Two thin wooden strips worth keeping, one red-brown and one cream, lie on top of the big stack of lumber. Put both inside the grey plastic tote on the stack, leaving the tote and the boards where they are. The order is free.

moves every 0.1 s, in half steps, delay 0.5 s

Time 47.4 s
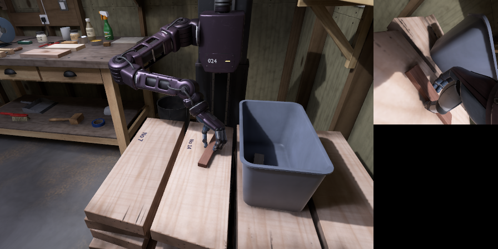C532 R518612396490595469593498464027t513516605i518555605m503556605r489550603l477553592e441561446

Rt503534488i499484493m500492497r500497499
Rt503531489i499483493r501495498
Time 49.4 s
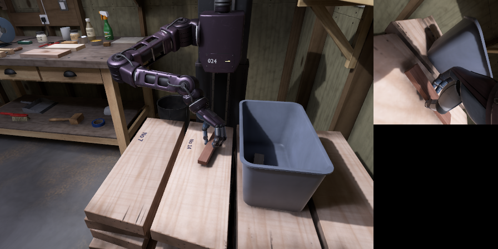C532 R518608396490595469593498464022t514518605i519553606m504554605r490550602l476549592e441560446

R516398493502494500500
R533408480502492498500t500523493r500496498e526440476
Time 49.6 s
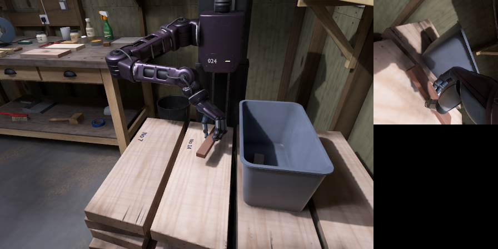C532 R518600396490595469593498464023t514518605i517554606m503554605r490549602l476549592e440556445

R551430464500490498500e545454463
R571454453500488498500t500525492i498484494
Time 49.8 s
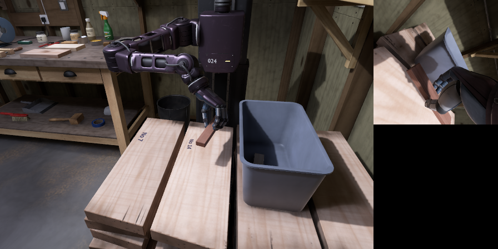C532 R518590396491595469594498465023t514518605i517554606m503554605r490549602l476549592e440550444

R582478446500488498500t501527491i498482493m500495498r501495498
R586494441500488496500t501530489i499481492
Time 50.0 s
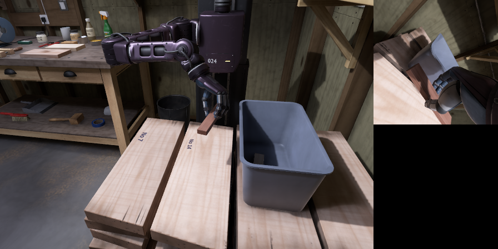C532 R519579396491595469594498466023t514518605i518553606m504554605r490549602l476549592e440544444

R586502441500486496500t502531488i500480492m500494497
R582506444498486496500
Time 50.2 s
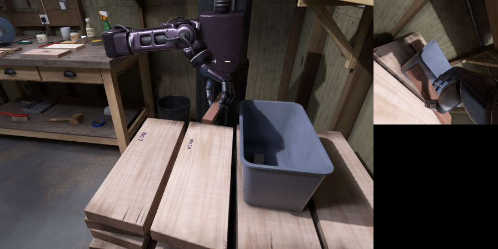C532 R522570393493595469595497469023t514518605i518553606m504554605r490549602l476549592e442538441

R578508448498488498500
R567506457498492498500
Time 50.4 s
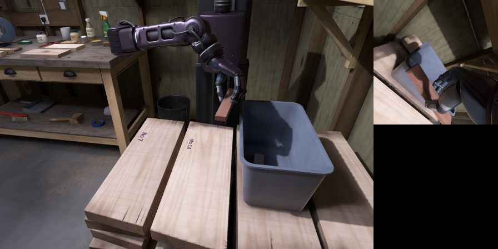C532 R530566388495595470596497474023t514518605i517554606m504554605r489549602l476549592e449535436

R552504466498494498500
R535502479498496498500
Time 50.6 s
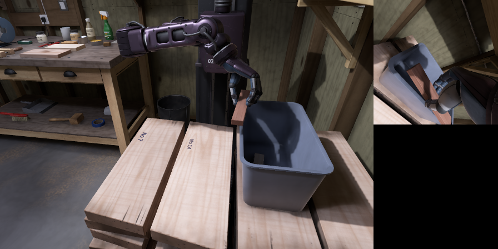C532 R538566382497595470597496478022t514519605i518553606m504554605r490549602l476549592e457535431

R515502491
Rt501527491i499482493m500495498
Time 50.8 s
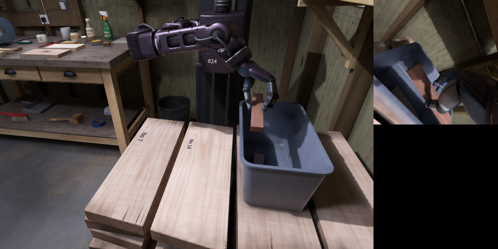C532 R547567376500595470598494483022t514519605i518553606m504553605r490549602l476549592e466536427

R500500502498500500500t500522494i499485495m500497499r500496498
hold
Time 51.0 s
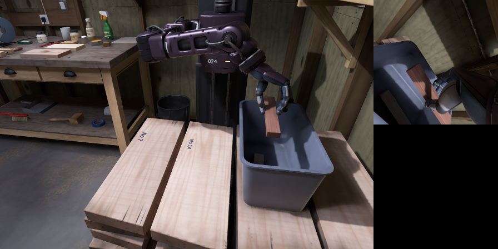C532 R553567372501595470599494486022t514519605i518553606m504553605r490549602l476549592e474537424

R502504500
R502522496500502506500
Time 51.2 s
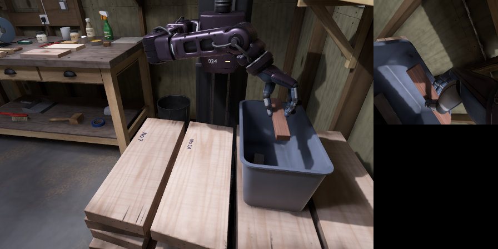C532 R556568370502595470599493487022t514519605i518553606m504553605r490549602l476549592e479538423

R503544492501504512500e518506497
R507568487501508518500e530512494
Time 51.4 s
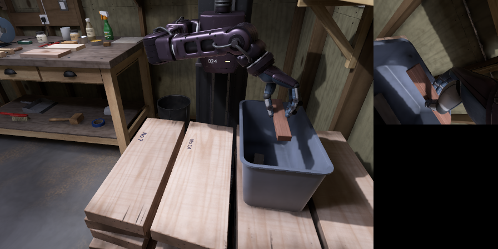C532 R556568370502595469599493487022t514518605i519553606m504553605r490549602l476549592e479538423

R507586483501510520500e539516491
R507598483502510522500t501525492i499484494
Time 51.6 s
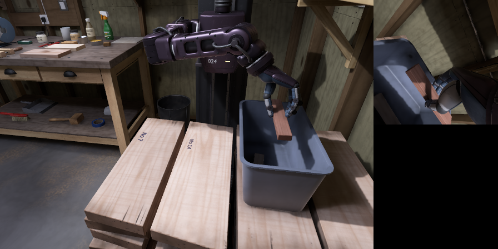C532 R556568370502595469599493487023t513518605i518553606m504554605r490549602l476549592e479538423

R507604483502508522500t502528491i499483493m500495498
R505596488501506518500t502530489i499482492
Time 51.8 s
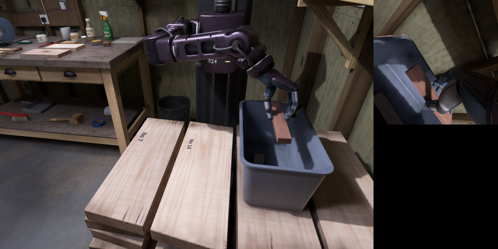C532 R556571369500595469599496486023t513518605i518553606m504554605r490549602l476549592e480539422

R503588492501504512500t502532489i498481492m500494498
R502574498
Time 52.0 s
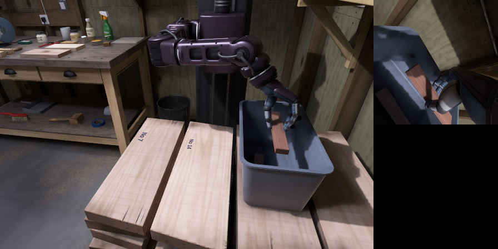C532 R556578368493595470599502483023t513518605i518553606m504554605r490549602l476549592e482540422

R502558500t502531489r501495498
R500540502
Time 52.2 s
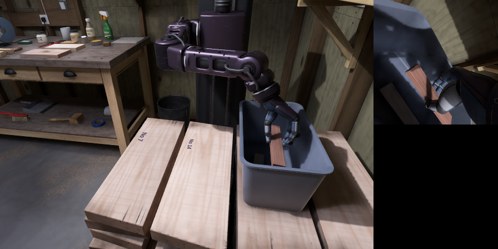C532 R556588366485595471598510480023t513518605i518553606m504554605r490549602l476549592e487542421

R500522502t501523493i501485495m501496499r500497499
R502510502i502485495m501497499
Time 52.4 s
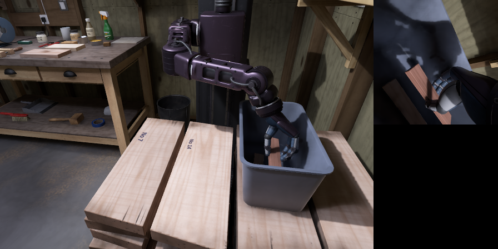C532 R557598365479594473596516478022t513518605i519553606m503554605r490550602l476549592e491547421

hold
hold
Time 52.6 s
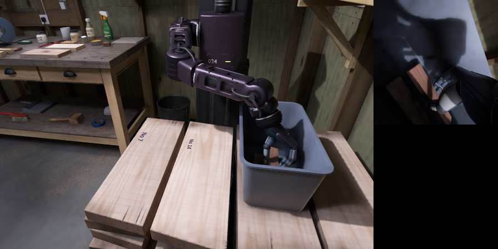C532 R557606364477593473596517478022t513519605i516553606m503553605r490549602l476549592e494551422

R500498502
hold
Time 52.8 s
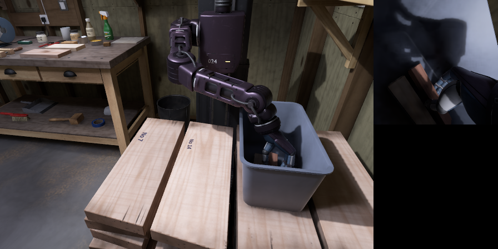C532 R557609364477593473596517478022t513519605i515553606m503553605r490549601l476549592e494554422

R500496502t500512498i499492498m500498499r500498499
R502494502500500502500t500499500i499500500m500499500r501500500
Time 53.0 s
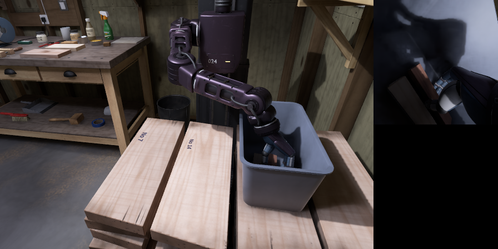C532 R557610364477593473596517478023t513518605i517554606m504554605r490549602l476549592e494555422

R502494502t500498500i500502500m500502500r500502500l500502500
Rt500496500i500504500m500504500r500505500l500505500
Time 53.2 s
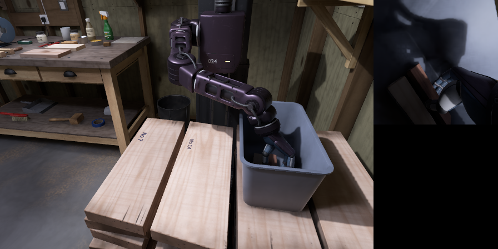C532 R557610364477593473596517478023t513518605i518554606m504554605r489550602l476549592e495555422

Rt500492499i501512499m500511500r500512500l500513500
R500498502t500493499i500513499r500511500l499513501
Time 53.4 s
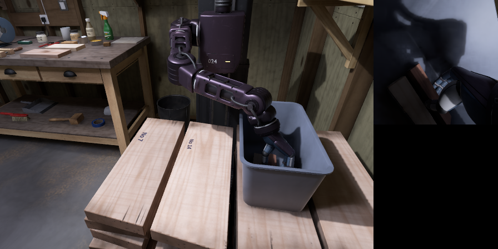C532 R557610364477593473596517478023t513518605i518554606m504554605r489550602l476549592e495555422

Rt500498499i500508499r500511500l500512500
Rt500502500i500502500m499503500l501508500
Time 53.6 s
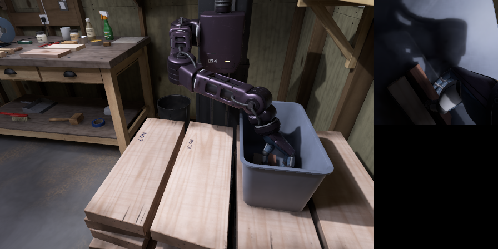C532 R557610364477593473596517478025t513517605i517554606m504554605r490550602l476549592e495554422

R500494502t500497500i500505500m499507500r500510500l501510499
R498476502t500489500i500512500m499513500r500515500l501512499
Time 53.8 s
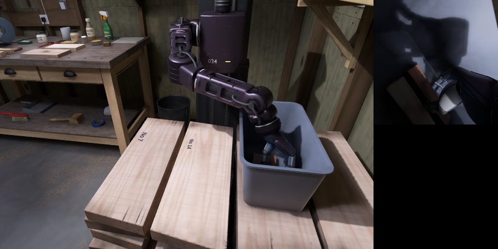C532 R557609364477593473596518478029t513515605i518557606m504557605r490553602l476552592e495554422

R494454502500500498500t500489500m500512500
R492432505500500494500e474462496
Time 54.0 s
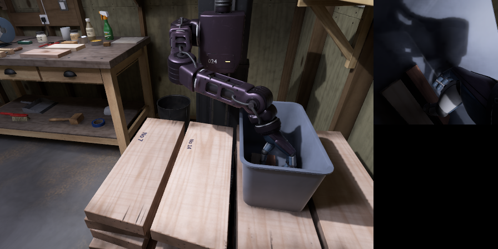C532 R557609364477593473596518478043t513510604i518566605m504564605r490561602l476562592e495554422

R488416505497500490500l500503499e464456497
R486400503497498480500e452458500
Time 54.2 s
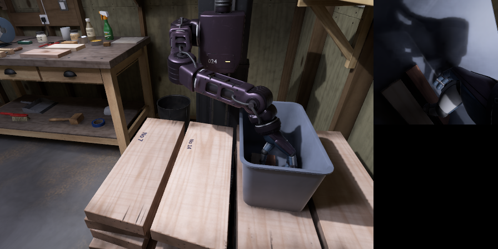C532 R557609364477593473596518478042t513511604i518567605m504566605r489565602l476567592e495554422

R484390503496496472500e442468504
R480388503495494466500e436476509
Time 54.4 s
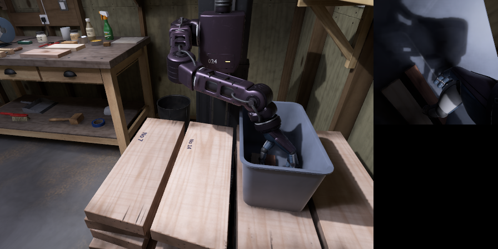C532 R556606364477593473596518478057t513505604i518575605m503574606r489575602l477575591e494553422

R473392508495494464500e431480513
R449406512496494470500
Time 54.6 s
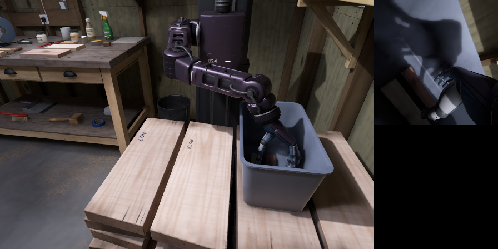C532 R556599364479594472596515478065t513501604i518578605m503578605r489579602l477578591e492550421

R427424515497496480500
R417448518499498490500
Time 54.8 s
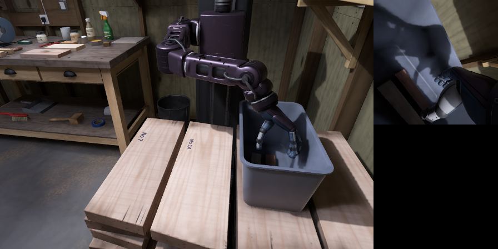C532 R554589365486595471597507479066t513500604i518579605m503579605r489579602l477579590e487545421

R423464516500500494500
R437478515
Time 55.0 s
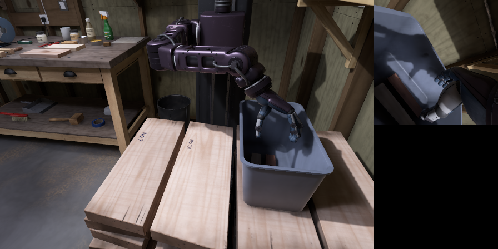C532 R553578365498595469598496481066t513500604i518579605m503579605r489579602l477580590e481543422

R455486511
R478492506
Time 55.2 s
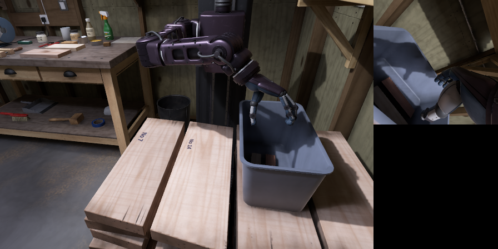C532 R547569366508594467597486483066t513500604i518579605m503579605r489579602l477580590e473541424

hold
hold
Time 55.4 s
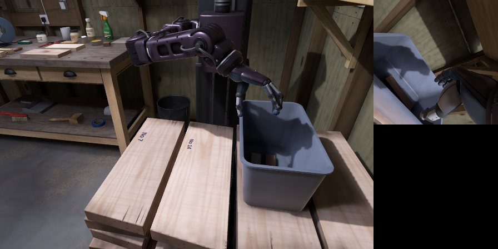C532 R539564368511594467597482483066t513500604i518579605m503579605r489579602l477580590e465540427

R502500502
hold
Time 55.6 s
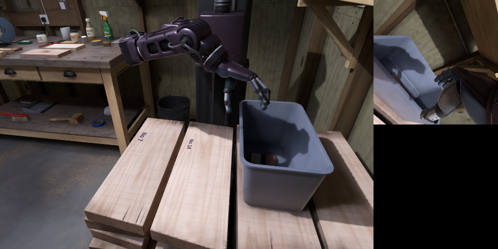C532 R532562369512593466597481483066t513500604i518579605m503579605r489579602l477580590e459541429

hold
hold
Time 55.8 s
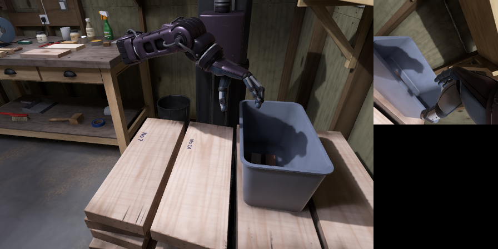C532 R530561369512594467597482483066t513500604i518579605m503579605r489579602l477580590e457541431

hold
hold
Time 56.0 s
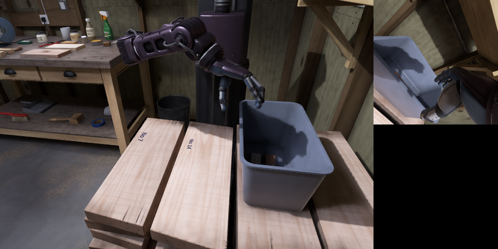C532 R531561369512594467597482483066t513500604i518579605m503579605r489579602l477580590e457540430

hold
hold
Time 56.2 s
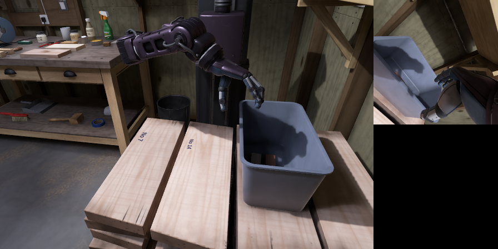C532 R530561369512594467597482483066t513500604i518579605m503579605r489579602l477580590e457540431

hold
hold
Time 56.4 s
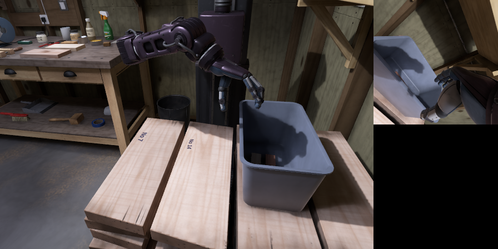C532 R530561369512594467597482483066t513500604i518579605m503579605r489579602l477580590e457540431

hold
hold
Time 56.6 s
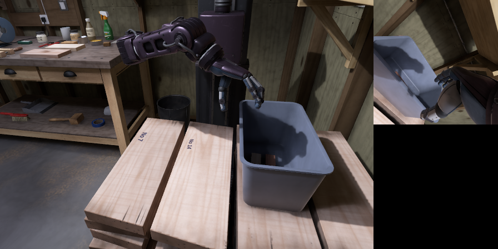C532 R530561369512594467597482483066t513500604i518579605m503579605r489579602l477580590e457540431

hold
hold
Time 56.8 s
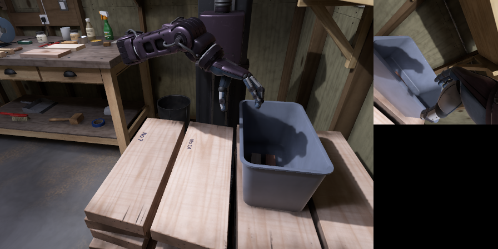C532 R530561369512594467597482483066t513500604i518579605m503579605r489579602l477580590e457540431

done
